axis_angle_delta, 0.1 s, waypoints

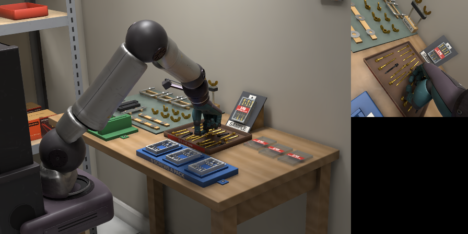R 572 46 21, -14 -5 -99, 93 33 -15, 1, tips 18 35 107, 19 58 108, 6 44 74, -10 40 66, -21 39 60. Base. Camera -537 -1192 653, 60 74 -32, 77 -64 -4

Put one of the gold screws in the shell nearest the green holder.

position: 0.2 -0.7 0.2; rotation: 0.01 -0.01 1.00 30.5; gripper: 0.0; thumb: 0.0 0.0 -0.1; index: 0.0 0.0 0.0; middle: 0.0 0.0 -0.1; ring: 0.0 0.0 0.0; little: 0.0 0.0 0.0
base: 0.0 0.0 0.0
